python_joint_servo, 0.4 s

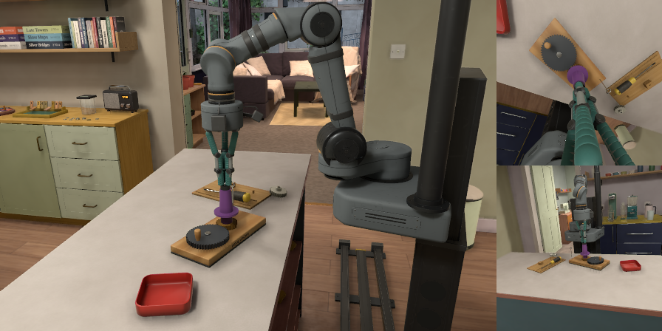R joints -54 28 6 110 -21 75 -77, 412 256 155, 0 0 -100, 99 -14 0, 6. Torso joints 703. Base. Camera -56 1077 520, 42 -85 -33, -90 -43 -2
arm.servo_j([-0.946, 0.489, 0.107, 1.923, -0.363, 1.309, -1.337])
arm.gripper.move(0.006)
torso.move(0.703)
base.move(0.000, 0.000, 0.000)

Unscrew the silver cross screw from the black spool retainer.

arm.servo_j([-0.817, 0.298, 0.083, 1.955, -0.354, 1.297, -2.165])
arm.gripper.move(0.000)
